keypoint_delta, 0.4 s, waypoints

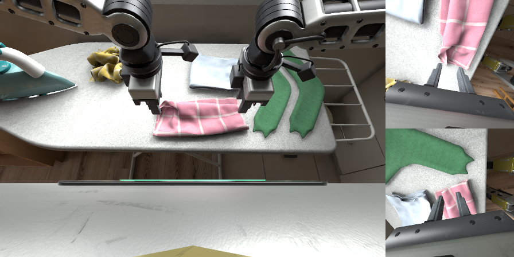R 123 390 246, 0 100 0, 0 0 -100, 30. L -87 378 240, 0 100 -1, 1 -1 -100, 37. Base. Head 0 66. Camera 1325, 0 91 41, 100 0 0

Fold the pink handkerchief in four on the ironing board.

R496518511501499507501500495 L500500501500500498500500498 B500500500
